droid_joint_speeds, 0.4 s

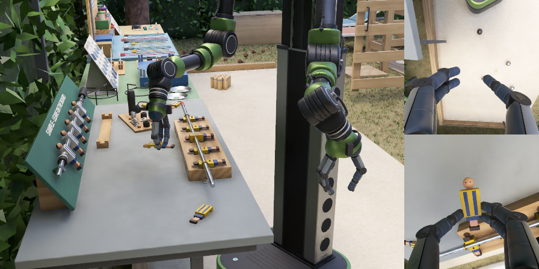R joints -16 7 83 20 -55 150, 546 -53 926, -1 1 -100, -77 -64 0, 26, tips 0 -21 144, 12 23 146, -12 21 146. L joints 38 12 78 -38 -104 -73, 382 540 935, 0 0 -100, -87 50 0, 41, tips 0 30 146, 12 -29 147, -12 -29 146. Torso joints 810. Base. Camera 1357 1241 1514, -57 -75 -35, -79 61 -3

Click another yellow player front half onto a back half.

[-0.51, -0.11, 0.17, -0.05, -0.05, -0.01, 0.91, 0.000, 0.000, 0.000, 0.000, 0.000, 0.000, 0.000, 0.000, 0.000, 0.00, 0.00, 0.00, 0.00, 0.00, 0.00, 0.67, 0.000, 0.000, 0.000, 0.000, 0.000, 0.000, 0.000, 0.000, 0.000, 0.000, 0.000, 0.000, 0.000]
